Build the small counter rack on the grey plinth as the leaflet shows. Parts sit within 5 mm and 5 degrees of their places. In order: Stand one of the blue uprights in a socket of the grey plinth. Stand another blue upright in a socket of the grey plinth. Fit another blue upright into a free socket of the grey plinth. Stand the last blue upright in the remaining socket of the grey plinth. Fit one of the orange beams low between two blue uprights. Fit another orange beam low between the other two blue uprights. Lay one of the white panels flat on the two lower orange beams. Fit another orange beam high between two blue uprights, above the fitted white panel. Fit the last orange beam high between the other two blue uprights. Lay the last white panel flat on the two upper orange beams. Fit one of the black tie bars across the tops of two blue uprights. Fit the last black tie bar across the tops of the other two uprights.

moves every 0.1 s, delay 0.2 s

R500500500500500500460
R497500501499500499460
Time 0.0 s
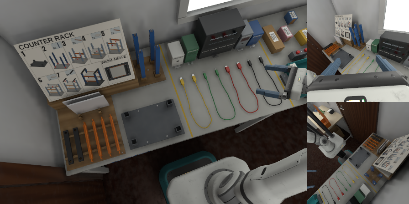C572 R599691335419545537547514587110e599604263

R493500502498500498460
R486501504496501495500
R478502506493502492460
R469504509491503489460
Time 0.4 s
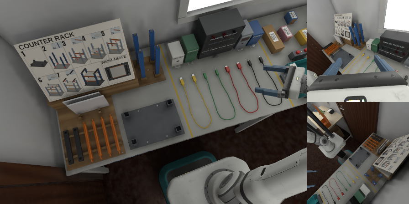C572 R597691335420547536548515587097e597603263

R463505511490504487461
R459505512491506486500
R457506512492507486500
R455508512494508486500
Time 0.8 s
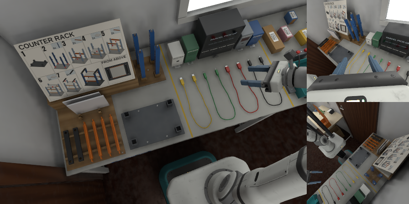C572 R583693340431564533555517582061e587600259

R455509512496509487500
R454508513498509489500
R454508514500509491500
R454508516501510492500
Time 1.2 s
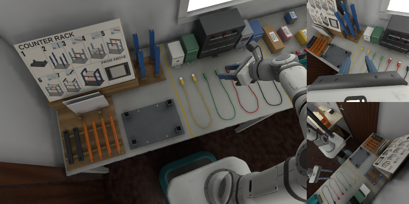C572 R564696345449579535567511573044e576597252

R454509517503510494500
R454509518505511496500
R455510520506511497500
R455511523506512499500
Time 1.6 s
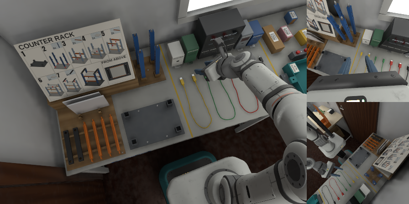C572 R544700351463582543578502562044e570597251

R456512525507512501500
R460511524508511502500
R466510521508510503500
R470509519507510504500
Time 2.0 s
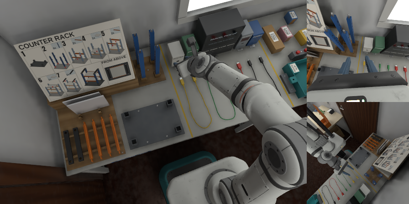C572 R525704361473578557588496548044e564598259

R469508519507509505500
R468507519508508506500
R474505515507506505500
R483503509505504504500
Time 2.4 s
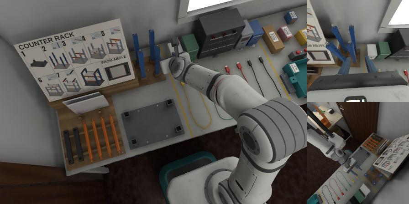C572 R511708369477570568594498534044e555602268

R492502504503502502500
R497500502
hold
hold
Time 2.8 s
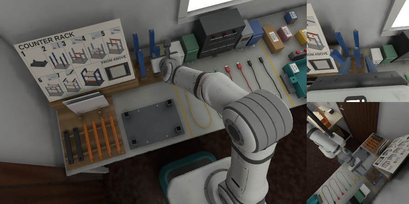C572 R505710372478564573596500529044e550605273

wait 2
R499503502
R498506506
R496510512
R495514516
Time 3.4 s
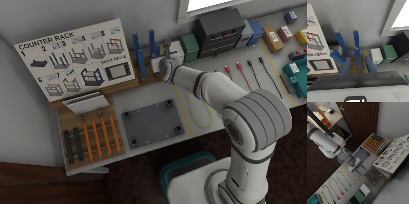C572 R505710373478564573596500529044e549606274

R495516518500500501500
R495516517
R496511513
R497507508
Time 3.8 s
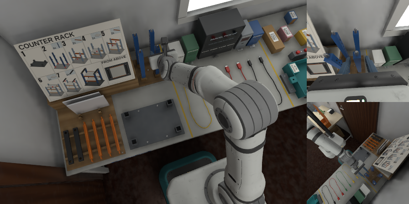C572 R503716379477564573596500529044e546610281

R498503504
hold
hold
R500499499500500500460
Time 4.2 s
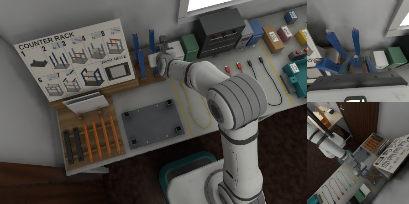C572 R501719383477564573596501529044e544613286

R500499499500500500460
R500500500500500500460
R500500500500500500460
hold
hold
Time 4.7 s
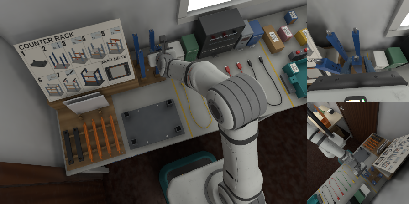C572 R501719383477564573596501529031e544613286

hold
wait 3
R500496500
R500491500
R501482500
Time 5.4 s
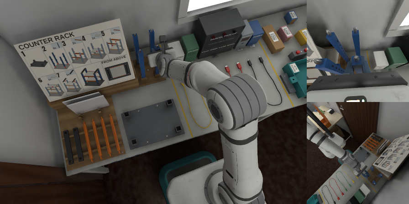C572 R501719383477564573596501529019e544613286

R501475500
R501470499
R500469498
R500473493499497499500
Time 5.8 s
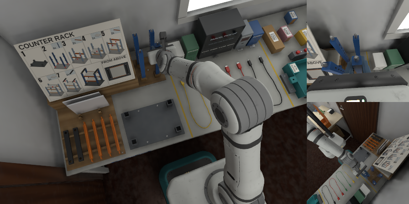C572 R501713383477564573596501529019e546611282

R501479488499493497500
R503485481498488496500
R505489475497485495500
R507492472497483495500
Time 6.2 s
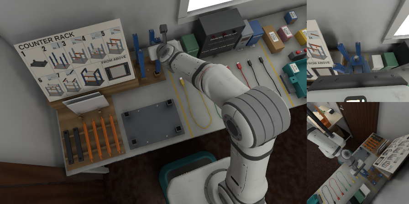C572 R502702380475565572594499534019e550606275

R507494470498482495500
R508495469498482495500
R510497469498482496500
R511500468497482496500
